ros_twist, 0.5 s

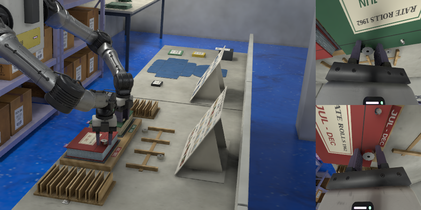R 402 1 86, 0 0 -100, 94 35 0, 36. L 401 273 87, 0 0 -100, 41 91 0, 36. Base. Camera 918 -1672 862, -17 93 -33, 98 20 6

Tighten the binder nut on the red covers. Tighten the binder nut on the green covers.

right_twist: {linear: {x: 0.000, y: 0.001, z: -0.001}, angular: {x: 0.00, y: -0.01, z: 2.05}}
right_gripper: {position: 0.036}
left_twist: {linear: {x: 0.001, y: 0.000, z: 0.001}, angular: {x: 0.00, y: 0.00, z: 2.05}}
left_gripper: {position: 0.036}
cmd_vel: {linear: {x: 0.000, y: 0.000}, angular: {z: 0.000}}
